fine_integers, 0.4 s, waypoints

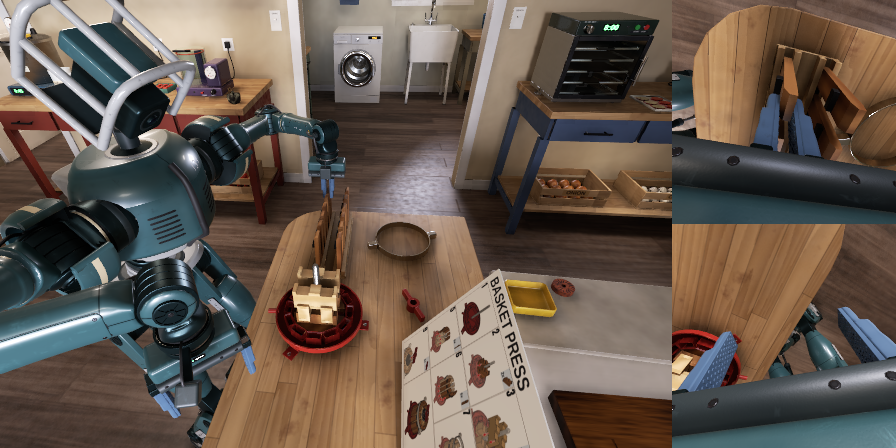R 385 -272 1003, 1 1 -100, -57 -82 -1, 106. L 278 412 916, 0 0 -100, 96 27 0, 11. Base. Camera 665 -440 1504, -31 73 -61, 93 38 -2
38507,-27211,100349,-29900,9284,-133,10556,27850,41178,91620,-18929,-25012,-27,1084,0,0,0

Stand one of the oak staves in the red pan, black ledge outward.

38494,-27203,100330,-29901,9284,-132,10556,27641,41183,93922,-18941,-25040,-87,9,-14,0,0
